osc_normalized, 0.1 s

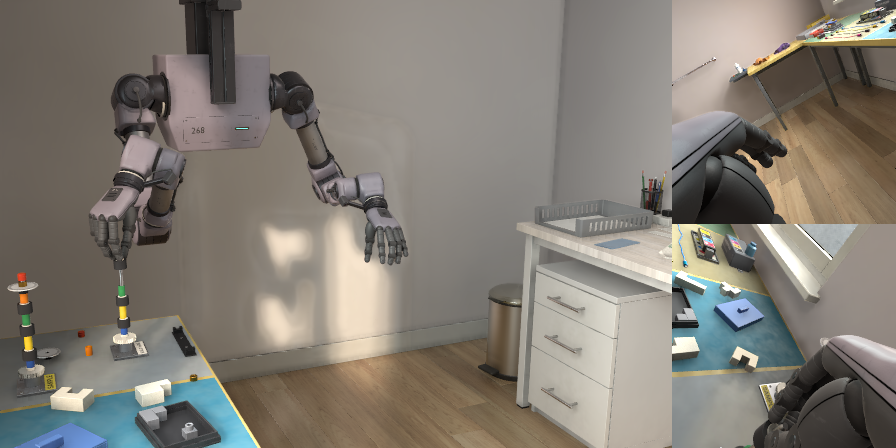R 511 -350 978, 6 -1 -100, 68 -74 5, 6, tips 15 36 124, 21 57 125, 5 56 124, -11 40 66, -27 38 60. L 404 306 861, 21 -17 -96, -97 4 -22, 96, tips 15 12 123, 26 -105 124, 5 -106 125, -16 -106 122, -40 -102 103. Base. Camera 2037 -574 1379, -88 41 -22, 42 91 0

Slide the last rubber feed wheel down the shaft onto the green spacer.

[0.000, -0.001, -0.040, 0.000, 0.000, 0.000, 0.87, 0.000, 0.000, 0.000, 0.000, 0.000, 0.000, 0.000, 0.005, 0.006, 0.000, 0.000, 0.000, 0.000, 0.000, 0.000, 0.000, 0.000, 0.000, 0.000, 0.000, 0.000, -1.00, 0.000, 0.000, 0.000, 0.000, 0.000, 0.000, 0.000, 0.000, 0.000, 0.000, 0.000, 0.000, 0.000, 0.000, 0.000, 0.000, 0.000, 0.000]
